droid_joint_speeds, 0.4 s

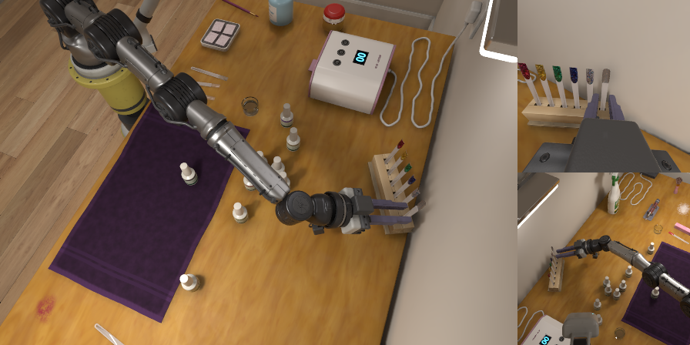R joints -25 81 13 18 80 44 -99, 651 481 82, 28 88 -39, 95 -30 -1, 18. Camera 783 168 775, -43 11 -89, 38 92 -7

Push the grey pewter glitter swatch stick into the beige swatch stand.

[0.06, -0.43, 0.43, 0.17, 0.16, 0.03, -0.26, 0.77]
